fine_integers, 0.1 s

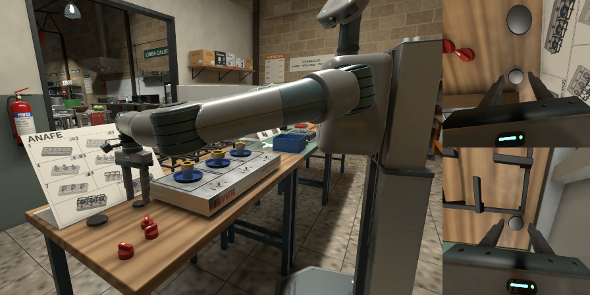R 728 -540 30, 0 0 -100, 96 -27 0, 67. L 696 314 29, 0 0 -100, 99 -16 0, 66. Base. Camera 166 920 375, 34 -91 -23, -94 -34 -3
72762,-53992,3043,24990,18974,18,6721,69583,31420,2932,-23932,-20294,42,6608,0,0,0

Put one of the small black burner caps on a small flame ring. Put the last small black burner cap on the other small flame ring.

72728,-53950,1854,24985,18973,39,6721,69516,31325,1848,-23949,-20311,54,6608,-6,8,-2
